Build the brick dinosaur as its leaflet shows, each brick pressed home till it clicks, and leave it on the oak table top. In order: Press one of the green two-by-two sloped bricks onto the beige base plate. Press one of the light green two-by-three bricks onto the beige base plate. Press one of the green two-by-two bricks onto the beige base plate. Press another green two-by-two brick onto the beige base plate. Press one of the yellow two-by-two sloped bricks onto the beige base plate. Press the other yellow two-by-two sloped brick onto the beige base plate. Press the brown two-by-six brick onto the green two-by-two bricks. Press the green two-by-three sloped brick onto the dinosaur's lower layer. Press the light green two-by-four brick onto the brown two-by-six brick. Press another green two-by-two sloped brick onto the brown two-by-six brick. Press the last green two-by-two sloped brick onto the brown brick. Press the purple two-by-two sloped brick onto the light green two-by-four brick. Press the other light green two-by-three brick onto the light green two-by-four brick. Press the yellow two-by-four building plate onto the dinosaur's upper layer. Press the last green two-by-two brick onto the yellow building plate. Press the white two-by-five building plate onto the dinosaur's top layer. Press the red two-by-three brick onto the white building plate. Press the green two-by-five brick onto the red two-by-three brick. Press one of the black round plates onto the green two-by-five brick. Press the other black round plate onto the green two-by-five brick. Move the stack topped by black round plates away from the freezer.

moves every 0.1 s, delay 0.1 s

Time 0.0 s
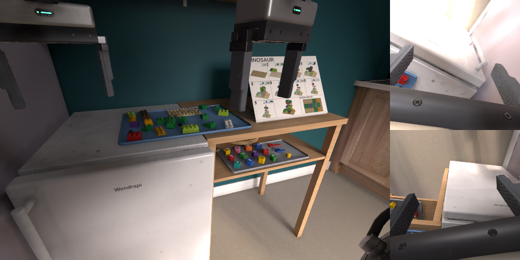C524 R527520318500600500420500440110e588484286 L449520320500600500420500440110e446494254 E463524

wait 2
Le497496498
R500501500 L500501500e494491496
Re503495502 Le492488495
Re503493502 Le491486495
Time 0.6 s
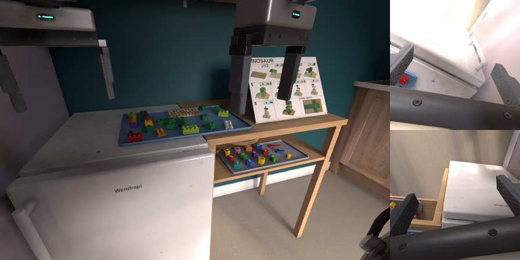C524 R527521318500600500420500440110e588485286 L449521320500600500420500440110e445494254 E463524

Re504492502 Le491484495
Re504490503 Le491482495
Re505489503 Le490481495
Re505488504 Le490480496
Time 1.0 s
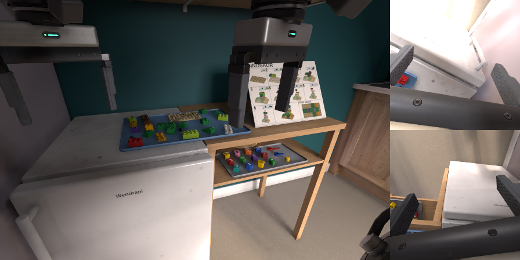C524 R527528318500600500420500440110e590487287 L449528320500600500420500440110e440492251 E463524

Re505487504 Le490480497
Re505486505 Le491480497
Re504486505 L500501500e492480498
Re504486505 Le492481499
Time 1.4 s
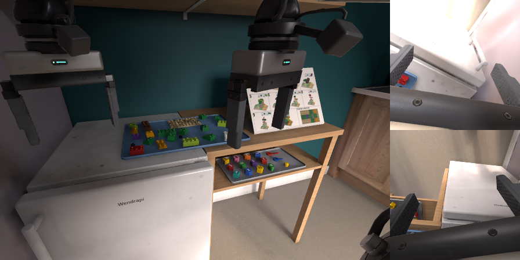C524 R527535318500600500420500440110e592490289 L449535320500600500420500440110e437493250 E463524

Re504486505 Le493481499
Re503485505 Le494481500
Re503485505 Le494482500
Re503485505 Le494483501
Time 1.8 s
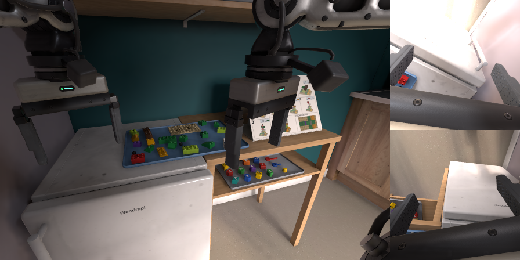C524 R526544318500600500420500440110e593493291 L449544320500600500420500440110e434494250 E463524

Re502485505 Le495483501
Re502485505 Le496483502
Re502485505 L500499500e496484502
Re501485505 Le496484502
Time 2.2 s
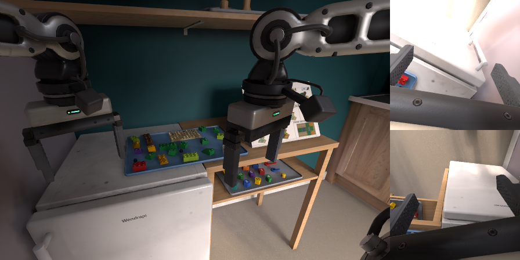C524 R526553318500600500420500440110e594495293 L449553320500600500420500440110e432495250 E463524

Re501486505 Le496486502
R500499500e501489504 Le497489502
Re500491503 Le498492502
Re500493502 Le499494501
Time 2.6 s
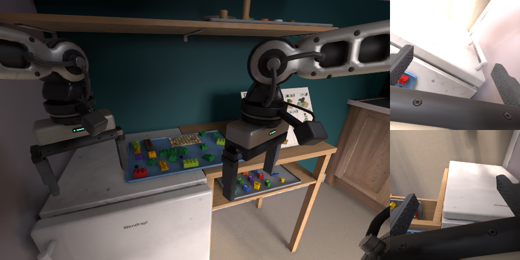C524 R526560318500600500420500440110e595497295 L449560320500600500420500440110e430496251 E463524

L500499500
Re500497501 Le500497500
hold
hold
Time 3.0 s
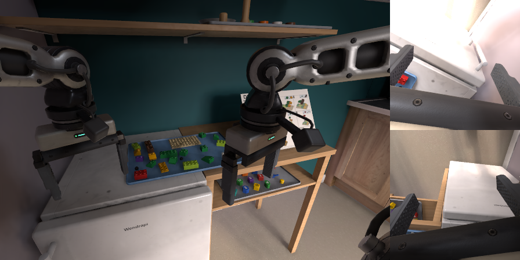C524 R526562318500600500420500440110e594497296 L449562320500600500420500440110e430497251 E463524

hold
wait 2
B500500496
B500500490
B500500483
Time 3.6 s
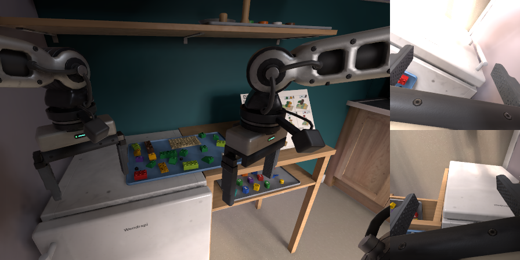C524 R527562318500600500420500440110e595496296 L449562320500600500420500440110e430497252 E463524

B500500476
R501500500 B500500469
B500500463
L501500501 B500500457
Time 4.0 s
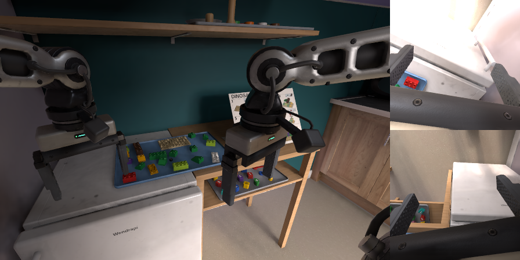C524 R527562318500600500420500440110e595496296 L449562320500600500420500440110e430497251 E463524

B500500451
B500500445
B500500440
R501499500 B500500435
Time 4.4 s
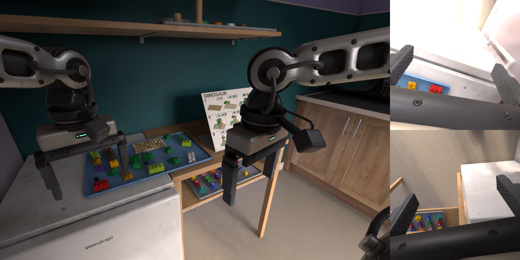C524 R527562318500600500420500440110e597497294 L449563320500600500420500440110e431497253 E463524

B500500431
B500500427
L501499500 B500500424
B500500421
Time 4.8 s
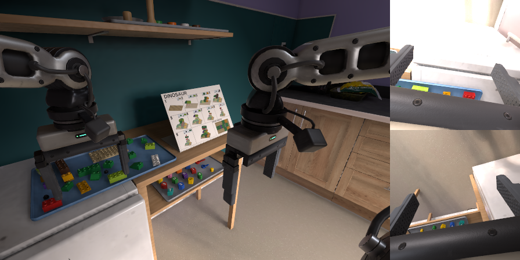C524 R527562318500600500420500440110e595497296 L449562320500600500420500440110e430497252 E463524

B500500418
L500500500 B500500416
B500500415
B500500414
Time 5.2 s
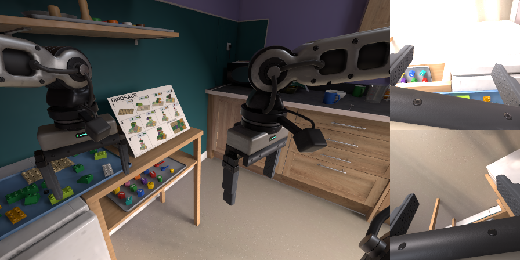C524 R527562318500600500420500440110e597497293 L450562320500600500420500440110e431497254 E463524

B500500414
B500500415
B500500416
B500500417
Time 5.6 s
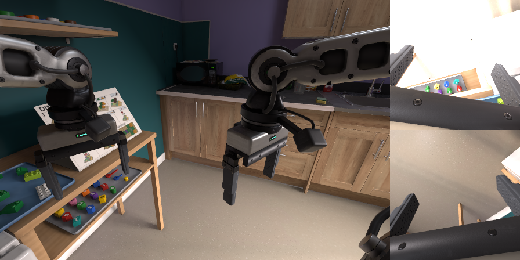C524 R527562318500600500420500440110e597497293 L450562320500600500420500440110e431497254 E463524

B500500419
B500500422
B500500425
B500500428
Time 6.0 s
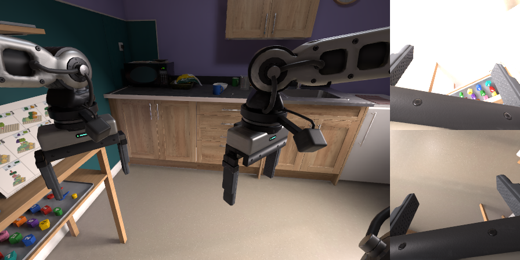C524 R527562318500600500420500440110e597497293 L450562320500600500420500440110e431497254 E463524

B500500432
B500500437
B500500442
B500500447
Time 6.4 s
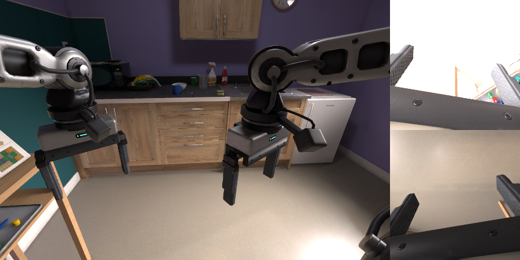C524 R527562318500600500420500440110e595497296 L450562320500600500420500440110e430497252 E463524

L499500500 B500500453
B500500459
R499500500 B500500466
B500500472
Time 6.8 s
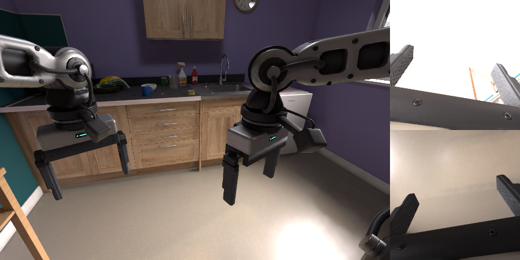C524 R527562318500600500420500440110e596497295 L449562320500600500420500440110e431497252 E463524

B500500478
L499500499 B500500485
R499500500 B500500492
hold
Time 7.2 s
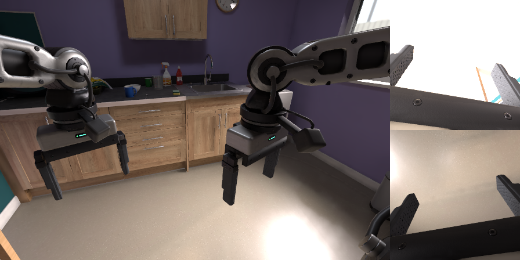C524 R527562318500600500420500440110e595497296 L449562320500600500420500440110e430497251 E463524

hold
hold
hold
E508503
E530513
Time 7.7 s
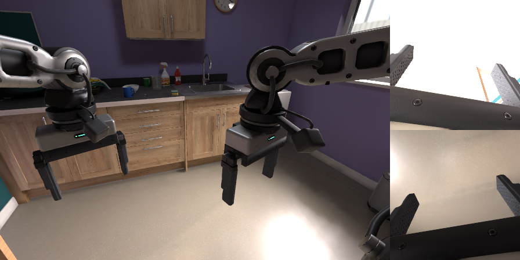C524 R527562318500600500420500440110e594496296 L449562320500600500420500440110e430497251 E463524

E563526
E597540
E622550
E633555
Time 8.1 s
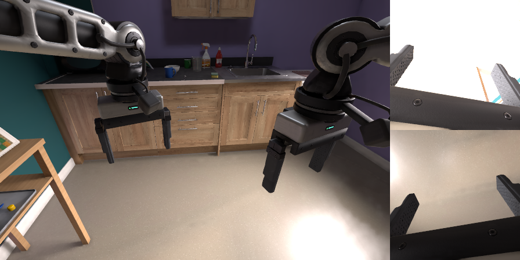C532 R556559304500600500404500471110e612493260 L484559333500600500404500471110e442493275 E483533

E629554
E609545
E576532
hold
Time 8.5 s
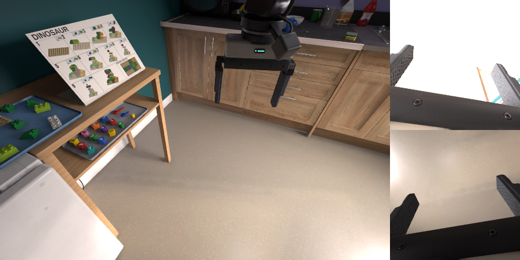C544 R586554270500600500402500520110e615489205 L536555330500600500402500520110e472489298 E511544

hold
hold
hold
hold
hold
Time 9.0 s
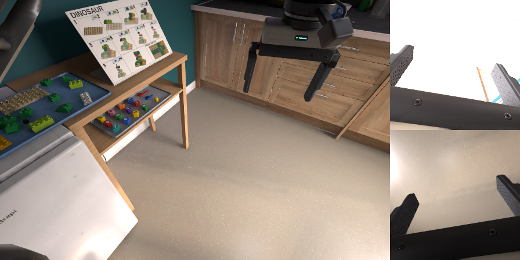C546 R588554265500600500403500526110e613488198 L542554327500600500403500526110e476488300 E515546

hold
L484501502500499500500
L467503504
L452504506500498500500
L445505507500497500500e452486503
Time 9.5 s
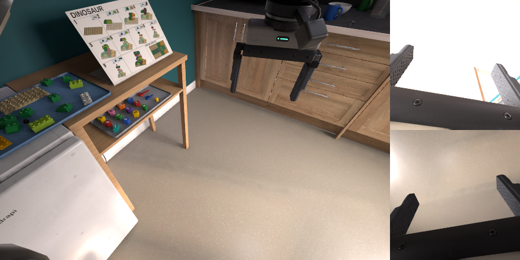C546 R588554265500600500403500526110e613488198 L533555329500600500403500525110e470486302 E515546

L441505507500497500500e447490502
L440505507500498500500e444499504
L440506507499498501500e441509506
L440506507499497501500e441514504
